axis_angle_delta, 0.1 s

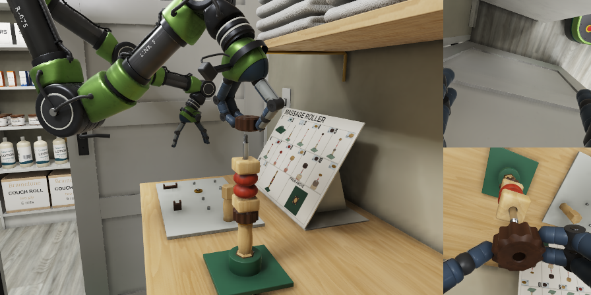R 446 -518 288, 16 10 -98, -21 97 7, 41, tips 0 -30 129, 12 28 130, -12 29 131. L 637 241 107, 0 0 -100, -100 0 0, 126, tips 0 75 145, 12 -74 147, -12 -74 147. Base. Camera 141 -995 378, 45 87 -22, 89 -46 -1

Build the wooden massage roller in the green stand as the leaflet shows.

right position: -0.1 0.0 -1.8; rotation: -0.53 -0.79 -0.30 0.1; gripper: 2.6; thumb: 0.0 0.5 -0.2; index: 0.0 -0.4 -0.1; middle: 0.0 -0.4 -0.1
left position: 0.0 0.0 0.0; rotation: -0.44 -0.90 0.02 0.1
base: 0.0 0.0 0.0
